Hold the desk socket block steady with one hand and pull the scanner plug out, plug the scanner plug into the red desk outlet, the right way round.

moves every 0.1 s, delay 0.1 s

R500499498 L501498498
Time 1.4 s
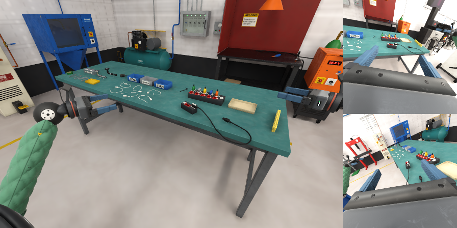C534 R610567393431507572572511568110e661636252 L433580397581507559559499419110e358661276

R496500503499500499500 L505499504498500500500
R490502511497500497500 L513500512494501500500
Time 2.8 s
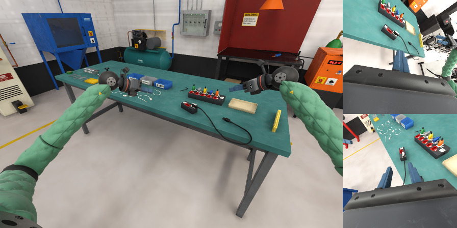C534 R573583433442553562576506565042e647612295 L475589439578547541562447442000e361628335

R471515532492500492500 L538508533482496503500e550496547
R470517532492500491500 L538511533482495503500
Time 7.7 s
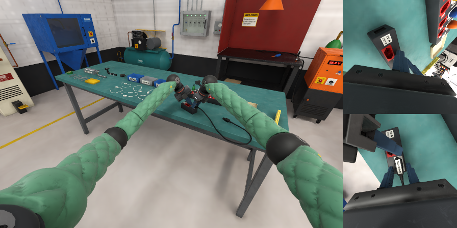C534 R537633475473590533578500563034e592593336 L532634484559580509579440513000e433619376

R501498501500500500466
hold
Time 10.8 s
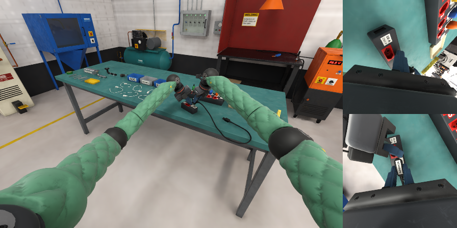C534 R537623475473591533578500563018e593588337 L532633484559580510579440513000e432620375

L501497497
R499497499 L500491498
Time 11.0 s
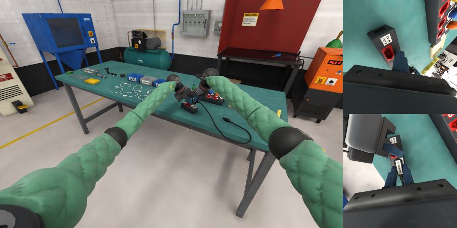C534 R537623475473591533578500563018e593588337 L532633483559580510579441513000e432619375

R497495499 L498487500e511493504
R489493502 L491487505
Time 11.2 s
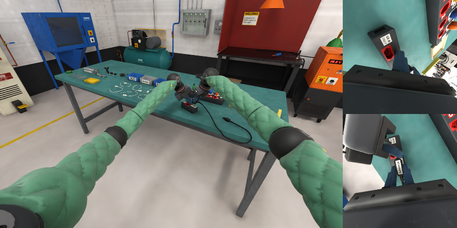C534 R537624474473591533578500563018e593587335 L532633482557581509580442514000e432618374

R483494507 L484493510
R479498511 L481498514
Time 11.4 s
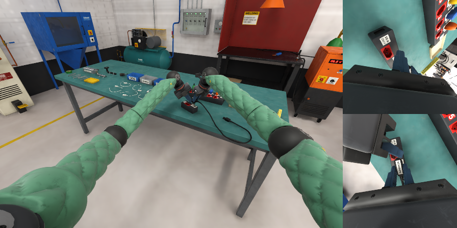C534 R535623474473591533578500563018e591586336 L531630483557582509580442513000e432617375

R481502511 L484503514
R487506506 L491505508
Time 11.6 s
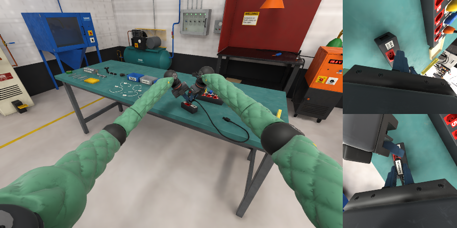C534 R529623478473591533577500563018e581583339 L526630488557582509580442513000e431615376

R495508501 L497506502
R500509499 L501506499
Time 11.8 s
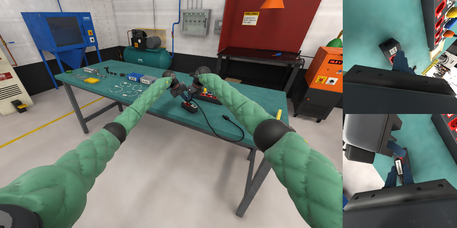C534 R527624479473591533577500563018e580583339 L524631489557581509580442513000e432614376

R500507498 L501504498
R500507497
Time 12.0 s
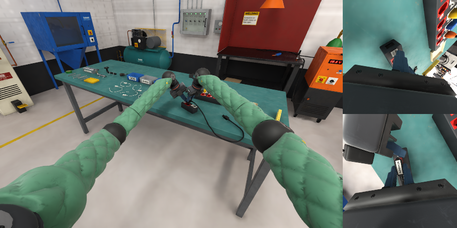C534 R527627480473591533577500563018e579584339 L524633489557582509581442513000e431615376

R500506497
hold
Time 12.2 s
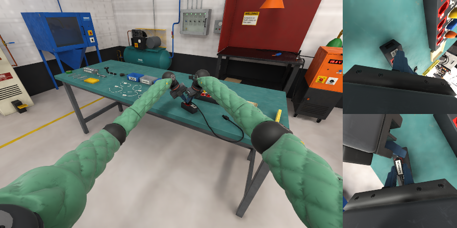C534 R527628480473590533577500563018e579585339 L524633489557581509580442513000e431615376

R500501499
hold
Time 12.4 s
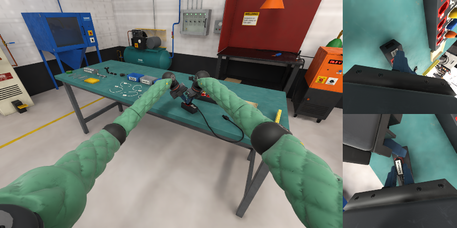C534 R527630480473591533577500563018e579585339 L524633489557581509580442513000e431615376

L500501499
R500500499 L500502499
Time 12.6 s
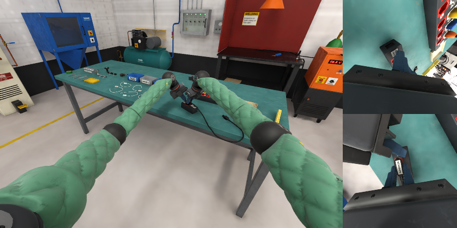C534 R527630480473591533577500563018e578585340 L524633490557581509580442513000e431615376

R500504498 L500503499
R500507498 L500505499
R501510498 L500508499
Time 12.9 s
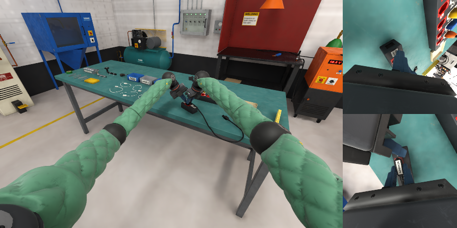C534 R527630480473591533577500563018e578585340 L524633490557581509580442513000e432615376

R501510499 L500510499500500501500
R500511499
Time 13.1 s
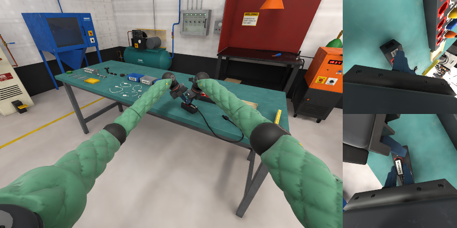C534 R527631481473590533577500563018e578586340 L524633490558581510580441513000e432615377

R500513499
R501515499
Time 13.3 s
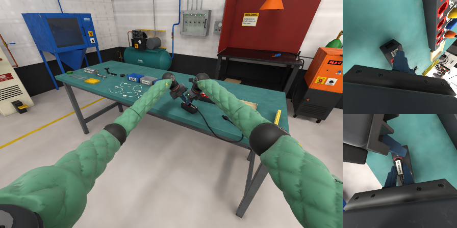C534 R527632481473590534577499563018e578587341 L524634491558581510580441513000e432616377

R501516499
R501513499
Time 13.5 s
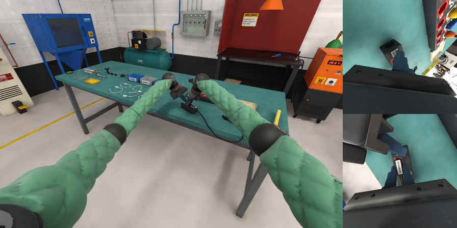C534 R527633482473590534577499563018e577587341 L524634491558581510580441513000e432616378

hold
R501509499
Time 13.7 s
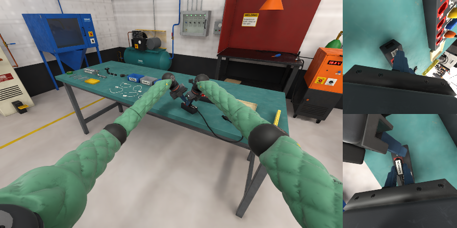C534 R527633482472590534577499563018e577587341 L524634491558581510580441513000e432616378

R501506499
R501505499
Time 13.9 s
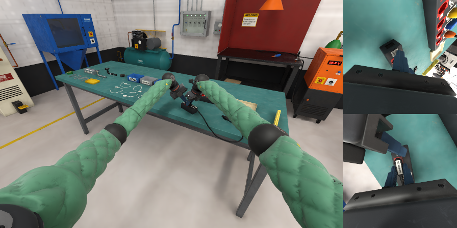C534 R527633482472590534577499563018e577587341 L524634491558581510580441513000e432615378

hold
hold
R501500499
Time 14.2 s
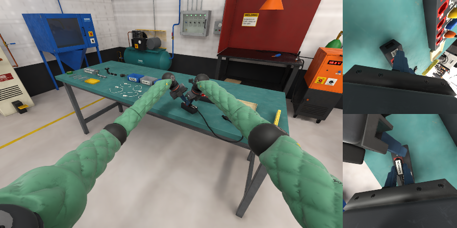C534 R527633482473590534577500563018e577587341 L524633491558581510580441513000e432615378

R501497499e481495504
R501496498
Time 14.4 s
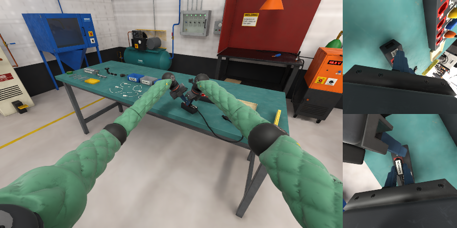C534 R527633481473590533577500563018e577587341 L524633491558581510580441513000e432615377

hold
hold
